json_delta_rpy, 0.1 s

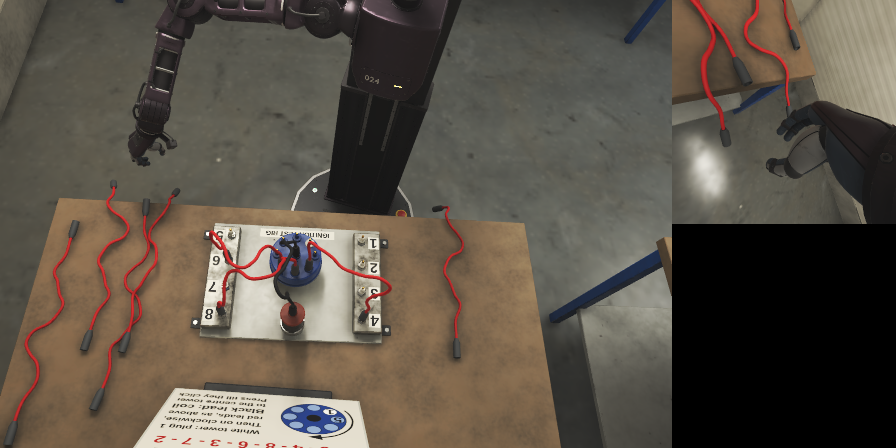R 321 -556 885, -29 10 -95, 63 -73 -27, 34, tips 12 16 104, 20 62 105, 5 62 105, -8 34 56, -18 33 50. Base. Camera 949 35 2069, -44 -5 -90, -27 96 8

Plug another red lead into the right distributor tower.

{"arm": {"position": {"x": -2.1, "y": -3.2, "z": -19.7}, "rotation": {"roll": 0.4, "pitch": 2.9, "yaw": 0.8}}}
